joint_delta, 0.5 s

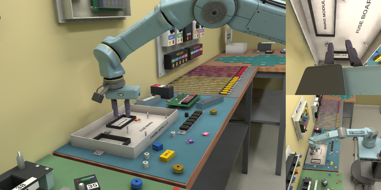R joints -32 65 -33 62 9 73 57, 698 184 60, 1 -7 -100, -97 -24 1, 28. Torso joints 521. Base. Camera 230 855 342, 47 -84 -27, -88 -47 -6

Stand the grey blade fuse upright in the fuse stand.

R501518491457492533526500
